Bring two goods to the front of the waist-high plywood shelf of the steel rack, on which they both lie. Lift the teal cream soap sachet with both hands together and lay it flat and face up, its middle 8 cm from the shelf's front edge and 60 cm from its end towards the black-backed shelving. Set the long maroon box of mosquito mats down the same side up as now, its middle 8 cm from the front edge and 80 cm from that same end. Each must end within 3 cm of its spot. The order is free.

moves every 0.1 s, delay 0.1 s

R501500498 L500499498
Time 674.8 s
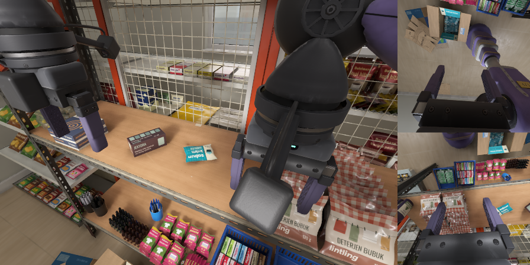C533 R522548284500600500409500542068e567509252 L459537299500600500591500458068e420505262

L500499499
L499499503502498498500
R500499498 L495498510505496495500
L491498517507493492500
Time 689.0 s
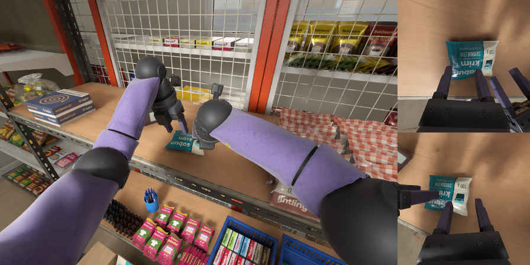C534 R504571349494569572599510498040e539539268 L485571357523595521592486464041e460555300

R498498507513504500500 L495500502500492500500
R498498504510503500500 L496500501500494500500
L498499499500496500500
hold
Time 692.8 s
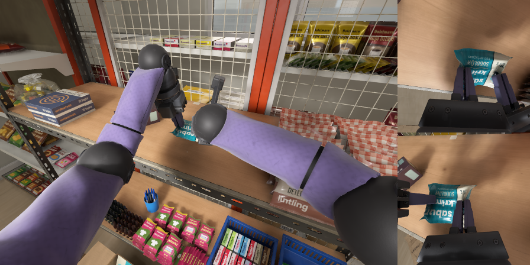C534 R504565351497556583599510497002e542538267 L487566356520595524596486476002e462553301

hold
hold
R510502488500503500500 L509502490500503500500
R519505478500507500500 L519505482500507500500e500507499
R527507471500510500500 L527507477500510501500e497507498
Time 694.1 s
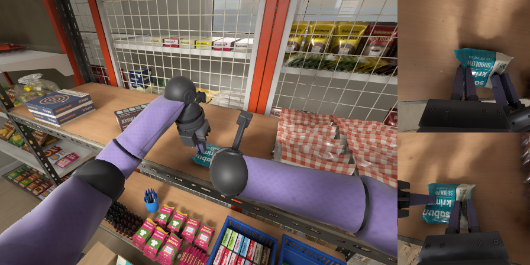C534 R519578336513556582597511477018e558543264 L502578344524595520590486459011e457560299

hold
hold
hold
hold
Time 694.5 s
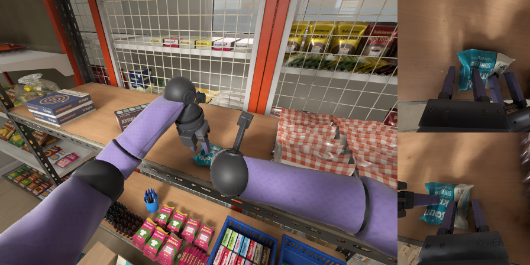C534 R519578335513556582597510477030e558543264 L502579344523595520590487459030e457561299

hold
hold
R499490498 L501488498
R499481497 L499477500500499500514e501481506
R499474494 L488473508504492502500e493475506
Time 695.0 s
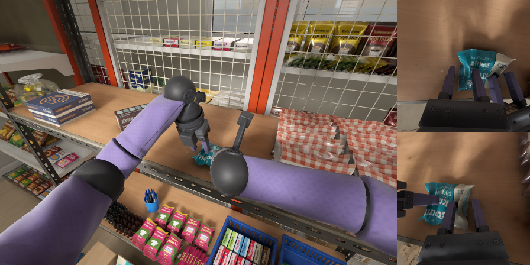C534 R519576335513556582597510477030e558542264 L502577344523595520590487459030e457559299

R498470490 L474475519509485505500e491477504
R498470484 L465478526512480507500
R498472480 L461482529513478507500
R498478482 L459487532515478506500
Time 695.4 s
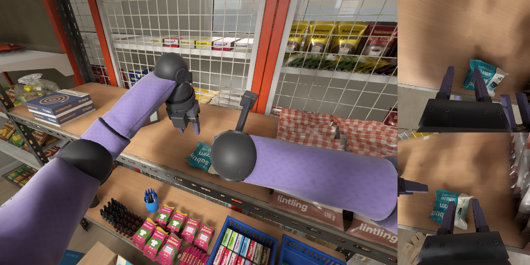C534 R518565331513556582597511477030e560536263 L492566352512593534597496476042e453550300

R499485487 L457491533517479506500
R499492493 L456495533517480505500
L456497533518481503500
L456498533518481503500
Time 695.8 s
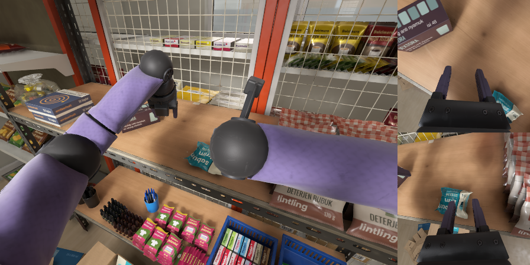C534 R517558326513556582597511478030e561532262 L474562367491583554599506508044e449548300

R501499498 L457498532518481504500
L458498531518482504500
L460497529517483503500
L468497521513487502500
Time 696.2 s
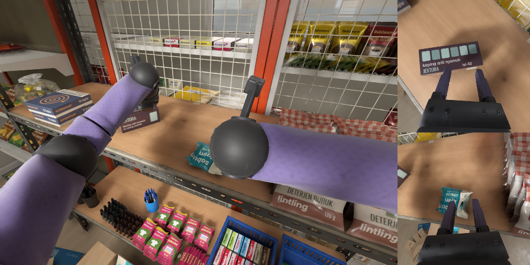C534 R517558326513556582597511477030e562532262 L455562382470566568593504537044e449548300

L478498513510491502500
L489499505506495502500
hold
hold
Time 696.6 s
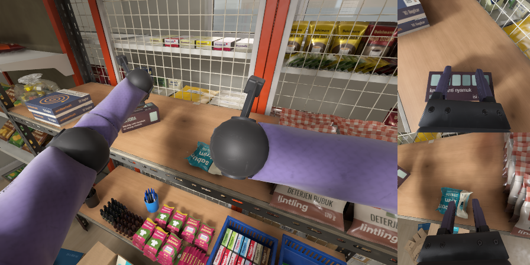C534 R517558326513556582597511477030e562532262 L444562390457555572586500551044e454545301

hold
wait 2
R500499499
R500499500 L500499494
hold
